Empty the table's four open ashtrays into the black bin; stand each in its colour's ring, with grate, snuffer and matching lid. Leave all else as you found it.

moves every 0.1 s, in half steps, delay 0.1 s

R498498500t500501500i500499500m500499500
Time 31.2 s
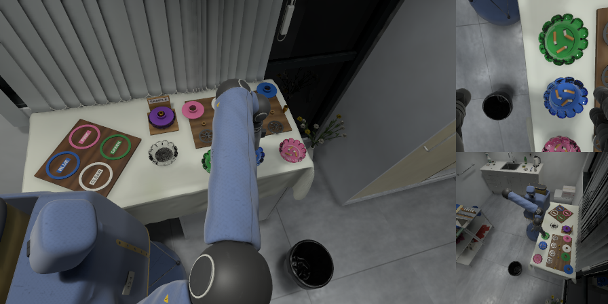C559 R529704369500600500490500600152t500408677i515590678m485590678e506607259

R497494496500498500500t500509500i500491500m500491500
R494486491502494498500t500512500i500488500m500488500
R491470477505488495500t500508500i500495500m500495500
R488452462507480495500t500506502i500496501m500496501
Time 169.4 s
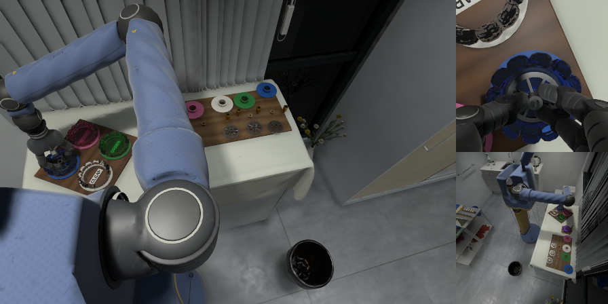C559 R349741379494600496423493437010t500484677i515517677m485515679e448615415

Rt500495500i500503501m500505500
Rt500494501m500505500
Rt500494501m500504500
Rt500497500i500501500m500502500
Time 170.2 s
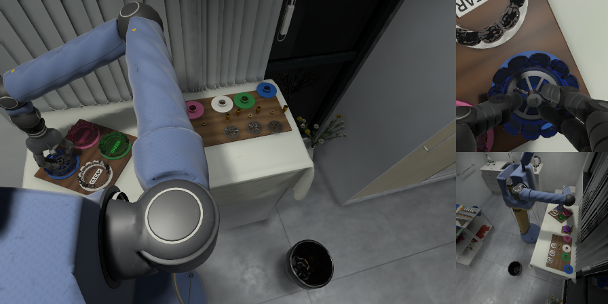C559 R349737379494600496423493437024t500475676i515522678m485522678e448612415

R519424504m500499500
R541438510i500499500
R571460519
R602486529e602486519
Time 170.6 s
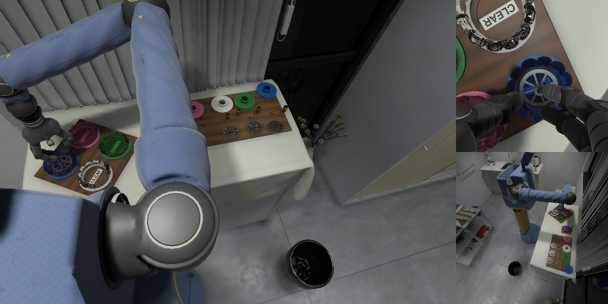C559 R358724381494600496423493437022t500477676i515522678m485522678e458603417

R623498535e624490518
R632502537500502498500e638492515
R632502537e638496507
R629500535e636494499
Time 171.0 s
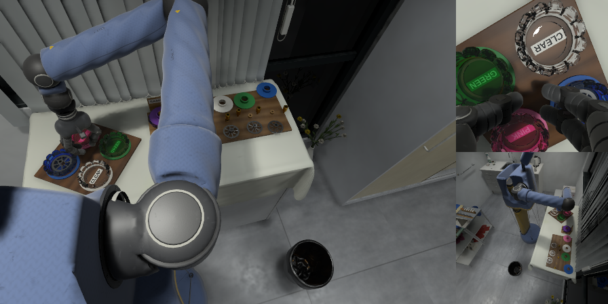C559 R385724389494600496422493437022t500477676i515522678m485522678e486601420

R629500535e641494492
R630500537e646494485
R630500537500502498500e644494477
R632500537e638494468
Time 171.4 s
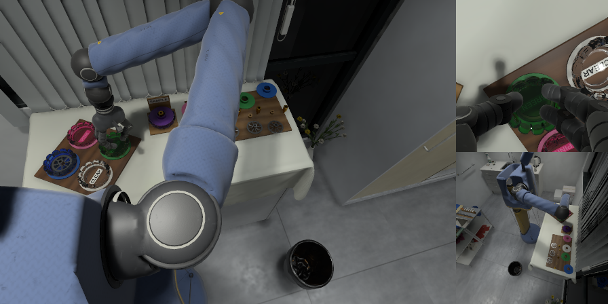C559 R413725397494600496422493438022t500477676i515522678m485522678e516600416

R632500537e637496461
R632502537e640496454
R630498537e632494447
R632500537e629496440
